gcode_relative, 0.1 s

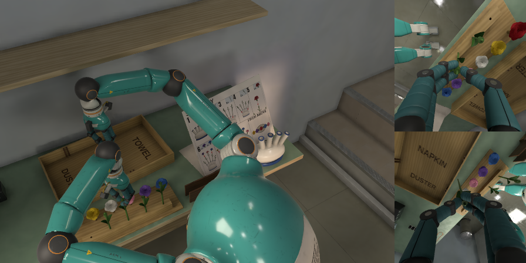R 530 -89 302, 0 0 -100, -100 0 0, 0, tips 0 -5 144, 12 9 147, -12 13 148. L 423 18 176, 0 -1 -100, 100 0 0, 2, tips 0 7 144, 12 -12 147, -12 -11 147. Base. Camera -71 560 1159, 26 -67 -70, -93 -36 -1

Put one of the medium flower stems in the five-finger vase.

T1 G91 G1 X0.0 Y0.0 Z0.0 A0.0 B0.0 C0.0 S0.2
T2 G91 G1 X0.0 Y0.0 Z0.0 A0.0 B0.0 C0.0 S0.3
